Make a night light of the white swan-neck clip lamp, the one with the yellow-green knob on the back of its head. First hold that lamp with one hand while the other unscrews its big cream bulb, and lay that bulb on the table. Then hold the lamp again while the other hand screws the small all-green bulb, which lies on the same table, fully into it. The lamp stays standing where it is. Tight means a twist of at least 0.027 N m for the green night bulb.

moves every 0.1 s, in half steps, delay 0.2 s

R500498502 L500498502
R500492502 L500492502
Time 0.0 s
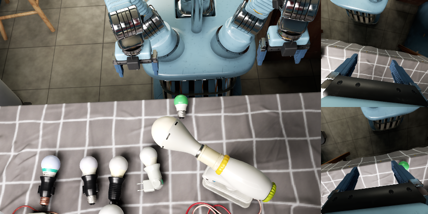C564 R460724388500600500600500501094e440698458 L562717390500600500600500501094e578699456

R500478502e502482498 L500478502e500482498
R500460502e502464498 L500460502e500464498
R500446502e502452498 L500446502e497452496
R500442502e503454495 L500442502e495454495
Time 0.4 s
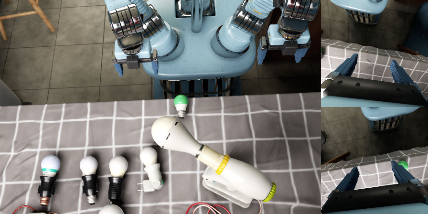C564 R460722388500600500600500501094e440698458 L562715390500600500600500501094e578698456

R500446500e503456495 L498444500e497456494
R498450500e500454498 L500450502e500454498
R498462502e496454503 L500462502e505452505
R500478502e497466505 L500478502e505466507
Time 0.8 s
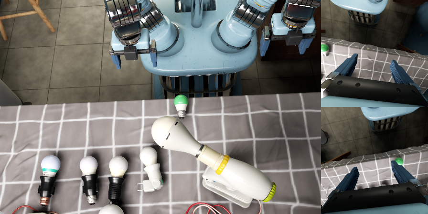C564 R460711388500600500600500501094e440688458 L562704390500600500600500501094e577689455

hold
hold
hold
hold
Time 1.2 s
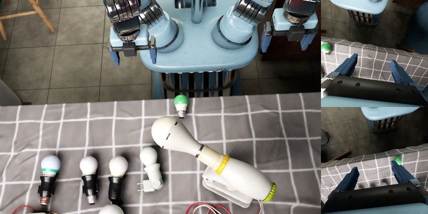C564 R460708388500600500600500501094e440681458 L562701390500600500600500501094e578682457

hold
R500494498498508498500 L495498495496506501476
R501492492493516495500 L488498486490512502500
R503490481488532490500 L477498469480524501500
R505486471485546484500 L466498457470536503500
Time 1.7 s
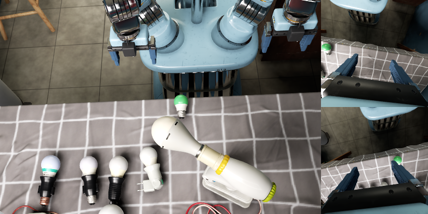C564 R460707388501600499600499498094e440682458 L561701389500600499600500499084e578682456

R506482463482558479500 L458498444462546502500
R507480456481566473500 L453498437458552505500
R507480456481568469500 L448498434454554506500
R509478454484568464500 L446496434454554506500
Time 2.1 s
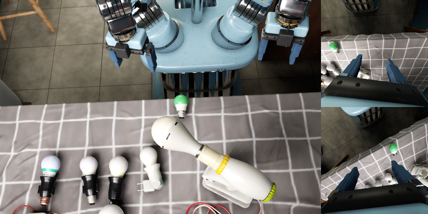C564 R461705382510599488594487467094e439682459 L554701379496598479597499474070e579682458

R509478456488566462500 L447496436454554504500
R509478454491566457500 L445494436454554504500
R507478456494564454500 L445494438454556506500
R507476456496560452500 L445494438454556506500
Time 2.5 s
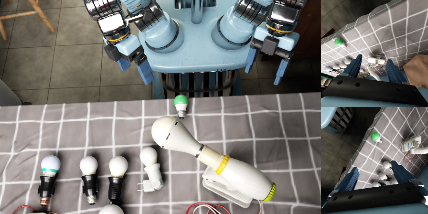C564 R463702372523593471563463432094e437682460 L544701366481588456581489443070e580682461

R507476456499558447500 L445494438452554506500
R509476458503556445500 L445494440452554506500
R509476458507552442500 L446492442454554506500
R509474458509548442500 L446492442454554506500
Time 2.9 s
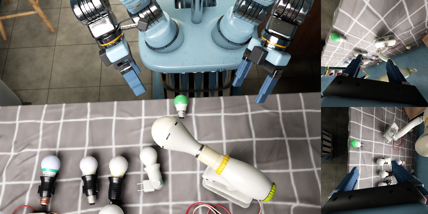C564 R464698363538582457516449416094e436682461 L533701354460571443556470423070e582682460

R507474458512546439500 L446492444454552506500
R508474460516542437500 L448492446452550506500
R508476460520538436500 L457490448450536504500
R507474458524536435500 L464488451446522503500
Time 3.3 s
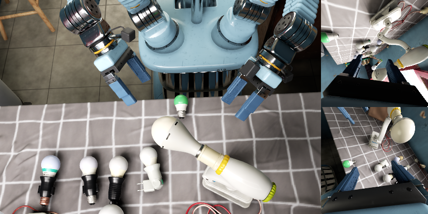C564 R466693355553567448468459415094e435683460 L522700342437553443528447420070e582685452

R508474460526532435500 L474484456441502502500
R508474462528526435500 L483482458439488502500
R507476466527520441500 L490484465444480503500
R505478471526516449500 L495486470450480502500
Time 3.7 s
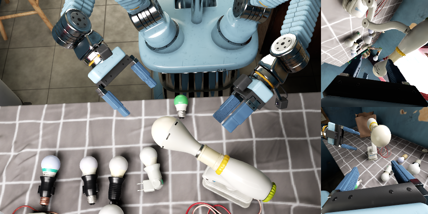C564 R467689347566550444438495422094e434684456 L516698333430530436520422441070e585688445

R506480473524512451500 L495488472454480502500
R506478473528510449500 L497486472450478502500
R507478468533508444500 L497478472444476503500e571614401
R507476468534506446500 L502472473442476506500e546618401
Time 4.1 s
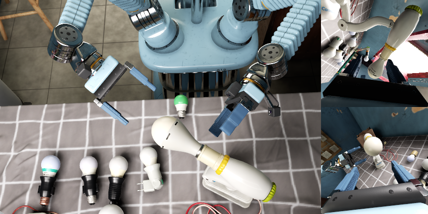C564 R468685340576535445435533432094e434686450 L513696326439505421526407474070e592693441

R506478473532504448500 L498472478444478507500e519610410
R503482479524502460500 L497480484458484505500e504588428
R502488488516500473500 L496486490470490505500e498562450
R501490496508500487500 L497490496484494503500e495534472
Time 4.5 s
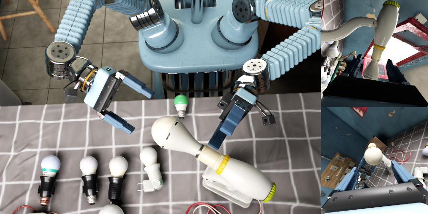C564 R470682334583519448450568446094e434689442 L514692321452474416529405512070e602714424

R502494500
hold
hold
hold
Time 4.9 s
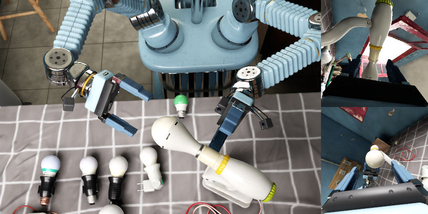C564 R470681333585514449457575450094e434691440 L513691320455466417529407522070e602721418

hold
hold
R501494504 L501494504
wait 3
L497494494
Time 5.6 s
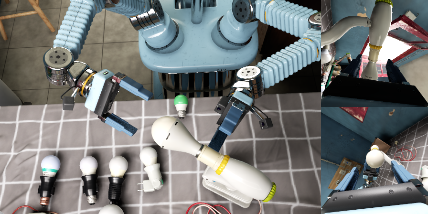C564 R470680333585514449457575450094e434691440 L513691320455466417530407522070e602721418

L493492485
L485488472
L481484461
L476480453e449494476
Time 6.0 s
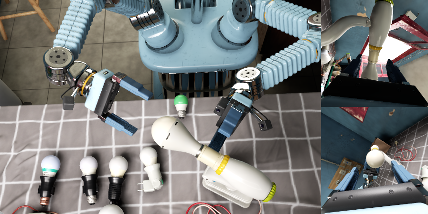C564 R470680333585514449457575450094e434691440 L512690318455466417530407522070e600721417

L476480451
L477478457
L479482461
L485484472
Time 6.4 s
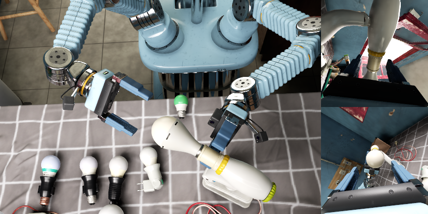C564 R470680333584514448457575450094e434690440 L507687309455466417530407522070e592720413

L489488484
L497492492
hold
hold
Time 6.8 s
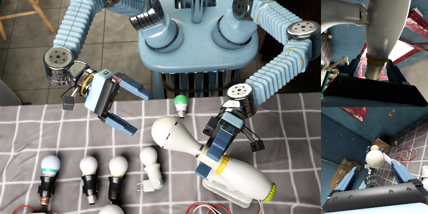C564 R470680333584514449457575450094e434690440 L504685303455466417530407522070e585721409

L501496504500500500460
L501496504500500500460
L500496502500500500460
L502496502500500500460
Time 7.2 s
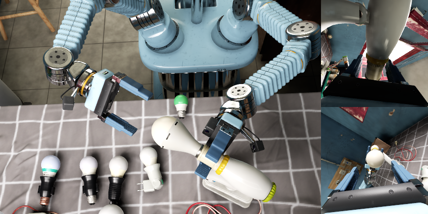C564 R470680333585514449457575450094e434690440 L504685303455466417530407522059e584721409

L502496502500500500490
L502496502500500500490
L502496502500500500490
hold
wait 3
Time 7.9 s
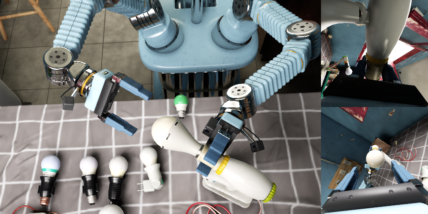C564 R470680333585514449457575450094e434690440 L504685303455466417530407522042e584721409

R512498496502500500500
R522502488506502497500
R540506475509502494500
R553508467513502492500
R562510461513502492500
R561508464513504492500
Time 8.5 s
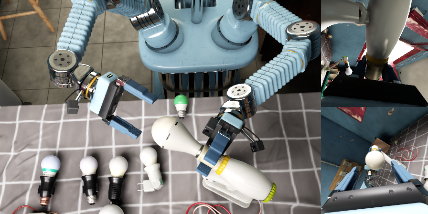C564 R473681331584515448458577453094e436691438 L504685303455466417530407522042e584721409

R557506466513504492500
R554506469511502492500
R543504477507502495500
R528502485505502495500
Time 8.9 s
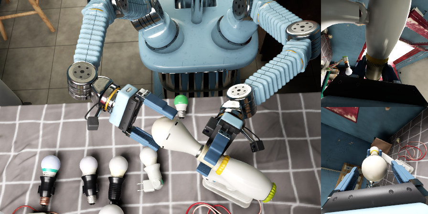C564 R485683323584515448461584461094e441694431 L504685303455466417530407522042e584721409

R513498496
hold
hold
R500496502500500500497
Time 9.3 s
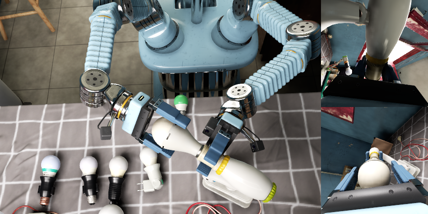C564 R491684319584514448464586465094e444696427 L505685303455466417530407522042e584721409

hold
R500496502500500500497
hold
R500496502500500500497
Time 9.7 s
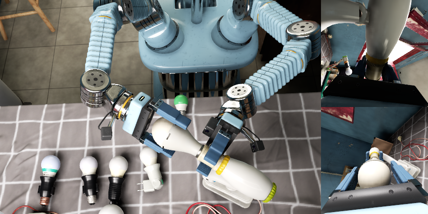C564 R491684319584514448464586465091e444696427 L505685303455466417530407522042e584721409

hold
R500498502500500502497
hold
R501496504500500500497
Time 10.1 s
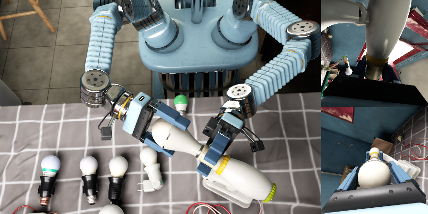C564 R491684319584514448464587465085e444696427 L505685303455466417530407522042e584721409

hold
R500496502498500500497
hold
R502498502500500500497
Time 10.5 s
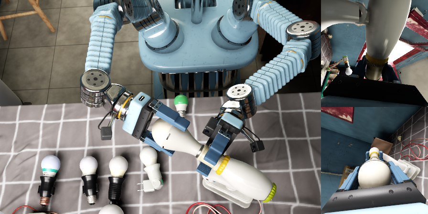C564 R491684319584515448464587465079e444696427 L505685303455466417530407522042e584721409

hold
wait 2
R500496502463494522500
R500496502427486547500
R500498502405482560500
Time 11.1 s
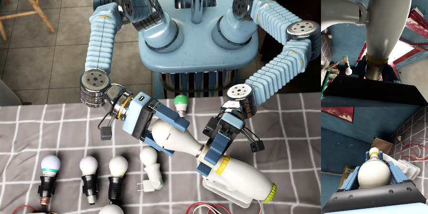C564 R491684319584515448464586465077e444696427 L505685303455466417530407522042e584721409

R500498502403484561500
R500498502402484559500
R500498502400482559500
R500498502403482561500
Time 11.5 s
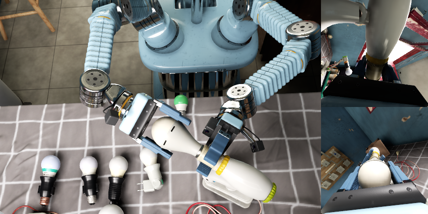C564 R491684319584515448447538424077e443696427 L504685303455466417529407522042e584721409

R500498502403484561500
R500498502403484561500
R500498502403482561500
R500496502403482561500
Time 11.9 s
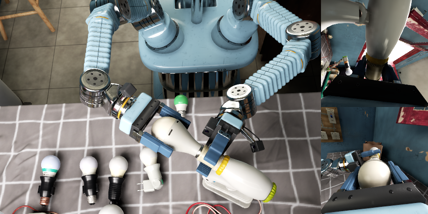C564 R491684319584515448457462418077e441697427 L504685303455466417529407522042e584721409

R500496502401482561500
R500496502402482559500
R500496502403482561500
R501496504403484561500
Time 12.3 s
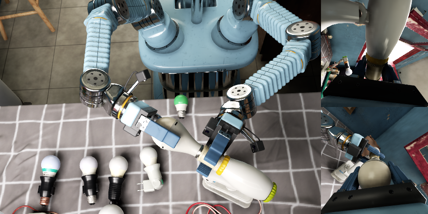C564 R491684319584515448492408461076e440697427 L505685303455466417529407522042e584721409

R501496504403484561500e500504498
R499496504403482561500 L499496504500500500500
R500496502403482561500
R500496502403484561500
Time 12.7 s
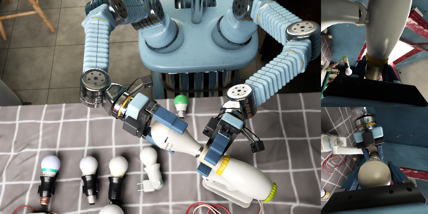C564 R491684319584514448532409527076e439698427 L505685303455466417530407522042e584721409

R500496502403484561500
R501498504403484561500
R500498502403484561500
R500498502403484561500
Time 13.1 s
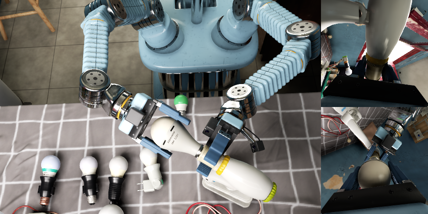C564 R491684319585514449553463577076e437699426 L505685303455466417530407522042e584721409

R500496502401484561500
R500496502401484561500
R502496502403484561500
R502496502403484561500
